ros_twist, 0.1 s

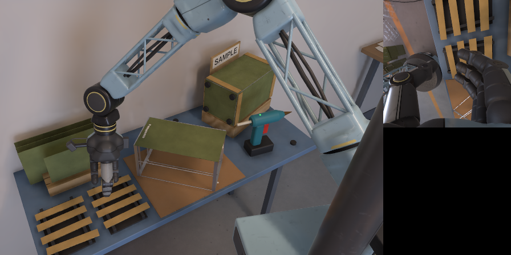R 460 532 181, -22 12 -97, 97 10 -21, 38, tips 0 -31 176, 30 29 178, 0 30 178, -30 30 178. Base. Camera -243 426 986, 74 -16 -65, -19 -98 3

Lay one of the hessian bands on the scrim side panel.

twist: {linear: {x: -0.114, y: 0.192, z: -0.143}, angular: {x: -0.24, y: -0.15, z: 0.34}}
gripper: {position: 0.037}
thumb: {thumb_x: 0.000, thumb_y: 0.000, thumb_z: 0.000}
index: {index_x: 0.000, index_y: 0.000, index_z: 0.000}
middle: {middle_x: 0.000, middle_y: 0.000, middle_z: 0.000}
ring: {ring_x: 0.000, ring_y: 0.000, ring_z: 0.000}
cmd_vel: {linear: {x: 0.000, y: 0.000}, angular: {z: 0.00}}
